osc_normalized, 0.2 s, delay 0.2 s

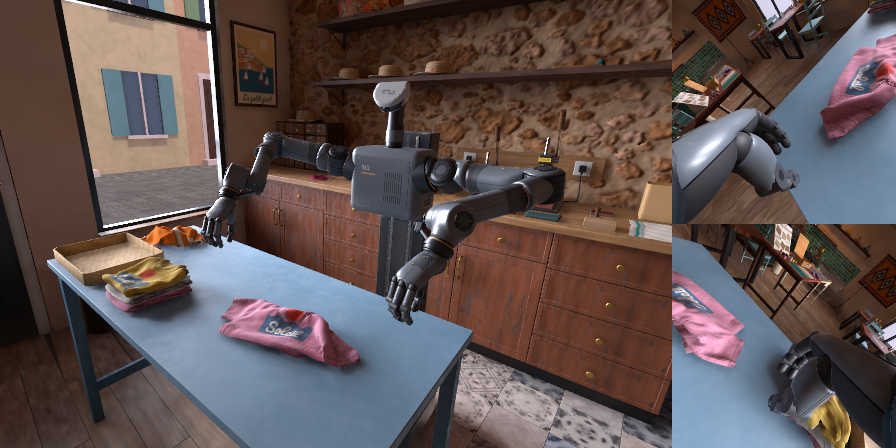R 593 -298 174, 1 1 -100, 97 26 2, 36, tips 17 21 123, 26 72 125, 6 73 125, -15 73 121. L 572 339 160, 0 -1 -100, -96 28 0, 35, tips 17 -21 123, 26 -72 125, 6 -72 124, -15 -73 121. Base. Camera 1202 618 562, -76 -58 -30, -61 79 2

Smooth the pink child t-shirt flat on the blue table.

[0.006, 0.063, -0.019, 0.001, 0.000, 0.014, 0.25, 0.000, 0.000, 0.000, 0.000, 0.000, 0.000, 0.000, 0.000, 0.000, 0.000, 0.000, 0.000, 0.008, -0.062, -0.008, 0.000, 0.000, 0.000, 0.28, 0.000, 0.000, 0.000, 0.000, 0.000, 0.000, 0.000, 0.000, 0.000, 0.000, 0.000, 0.000, 0.000, 0.000, 0.000]
